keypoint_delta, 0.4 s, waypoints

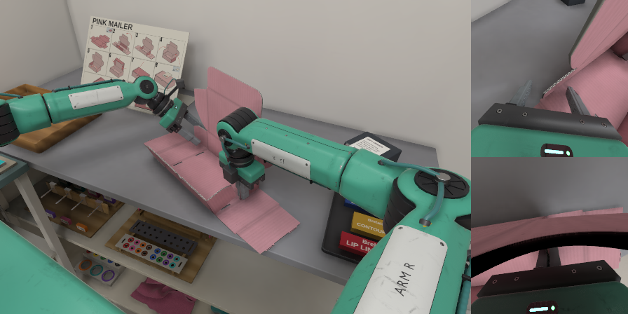R 44 550 564, 11 99 9, 67 0 -74, 2. L -95 541 813, 75 66 -5, -8 1 -100, 72. Base. Camera 1423, 3 61 79, 100 -4 0

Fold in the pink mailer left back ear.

R501510501503500494497500500 L510505463506496543498497464 B500500500
